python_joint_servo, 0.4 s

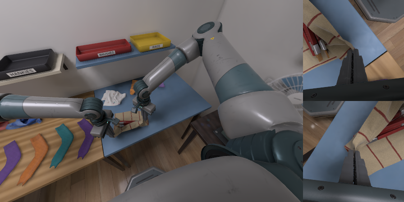R joints 101 28 -125 124 81 -60 -26, 466 -127 67, 0 0 -100, 85 52 0, 3. L joints 90 28 -111 128 77 -74 -18, 434 92 72, 0 0 -100, -87 49 0, 2. Torso joints 708. Base. Head -23 49. Camera 128 -30 650, 60 -25 -76, -38 -92 0
right.servo_j([1.769, 0.484, -2.188, 2.166, 1.413, -1.045, -0.453])
right.gripper.move(0.003)
left.servo_j([1.577, 0.488, -1.934, 2.231, 1.344, -1.287, -0.307])
left.gripper.move(0.002)
torso.move(0.708)
base.move(0.000, 0.000, 0.000)
head.move(-0.395, 0.858)

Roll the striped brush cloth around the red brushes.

right.servo_j([1.766, 0.482, -2.190, 2.168, 1.411, -1.045, -0.457])
right.gripper.move(0.000)
left.servo_j([1.574, 0.487, -1.936, 2.233, 1.340, -1.285, -0.318])
left.gripper.move(0.000)
